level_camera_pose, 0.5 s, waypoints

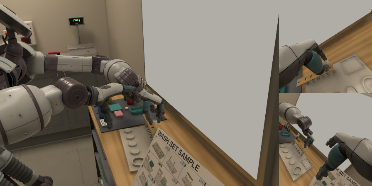R -88 413 887, 34 88 32, 65 -47 60, 119, tips 21 -14 152, 30 130 154, 6 130 155. L 42 603 1170, 2 99 -10, -98 0 -21, 8, tips 21 -39 152, 23 -79 154, 9 -56 78. Base. Camera 762, -2 36 93, 100 5 0
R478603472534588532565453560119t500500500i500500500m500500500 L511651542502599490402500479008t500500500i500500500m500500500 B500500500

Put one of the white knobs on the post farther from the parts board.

R478603472533589532566454559119 L511656542502599489402500479000t502489497i502511497
